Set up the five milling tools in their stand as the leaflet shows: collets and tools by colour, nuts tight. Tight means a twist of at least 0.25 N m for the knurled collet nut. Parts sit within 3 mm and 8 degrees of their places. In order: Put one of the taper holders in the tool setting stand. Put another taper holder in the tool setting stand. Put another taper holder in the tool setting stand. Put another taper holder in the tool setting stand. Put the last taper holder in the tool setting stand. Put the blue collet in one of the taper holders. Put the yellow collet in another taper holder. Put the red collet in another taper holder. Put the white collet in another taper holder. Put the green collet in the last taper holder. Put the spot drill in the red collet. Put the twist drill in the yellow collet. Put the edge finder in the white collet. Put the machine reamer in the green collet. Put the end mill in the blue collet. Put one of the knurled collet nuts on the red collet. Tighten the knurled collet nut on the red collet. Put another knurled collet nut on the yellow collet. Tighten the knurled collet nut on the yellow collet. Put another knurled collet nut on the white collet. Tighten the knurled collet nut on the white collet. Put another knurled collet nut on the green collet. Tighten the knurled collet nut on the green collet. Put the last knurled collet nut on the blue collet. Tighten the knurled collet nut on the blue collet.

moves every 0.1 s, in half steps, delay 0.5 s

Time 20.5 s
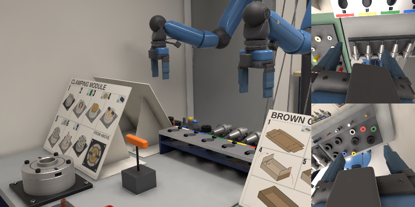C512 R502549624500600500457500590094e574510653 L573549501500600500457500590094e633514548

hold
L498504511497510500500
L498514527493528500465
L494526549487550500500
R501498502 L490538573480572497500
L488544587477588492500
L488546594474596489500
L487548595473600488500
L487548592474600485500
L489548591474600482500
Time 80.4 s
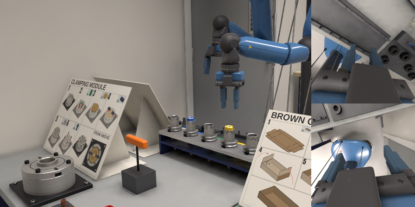C512 R563550636484598490441499581094e633524682 L562571555499600500411499546035e639522570

R501500502 B534491443
B533492445
B530493450
B526494456
B521495466
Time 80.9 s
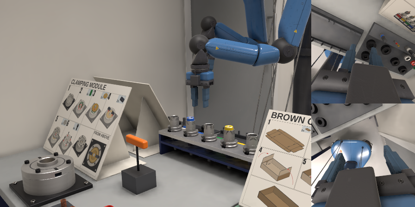C512 R548551651483598493457499590094e626524683 L532572571500600500421500561035e612522572

B514497477
B507499489
hold
hold
hold
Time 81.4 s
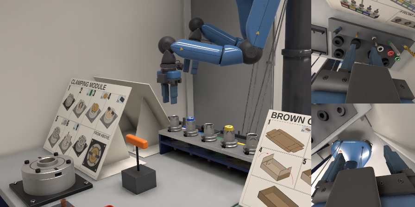C512 R537551669482598496474499596094e620524686 L507572593500600500433500574035e586522579

hold
hold
hold
hold
hold
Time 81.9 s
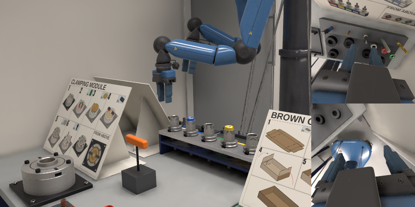C512 R537551670482598496476499597094e619524686 L506571596500600500435500576035e583522580

L503508518500506500500
L503520540500512497500
L496532565500518497500
L488542584500522497500
L477546585500520500500
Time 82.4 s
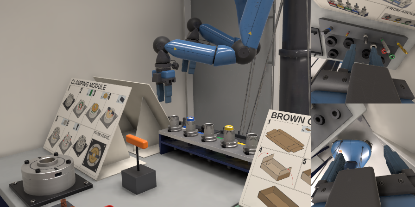C512 R536551671482598496476499597094e619524686 L505571596500600500435500576035e583522580

L468542577501514504500
L470532557501508504500
L479520536501504502500
L490508517501502502500
hold
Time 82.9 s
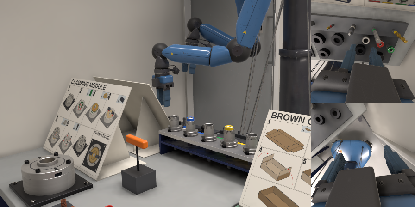C512 R536551671482598496476499597094e619524686 L503581614502600500448501585035e577519587

hold
hold
hold
hold
L499500498
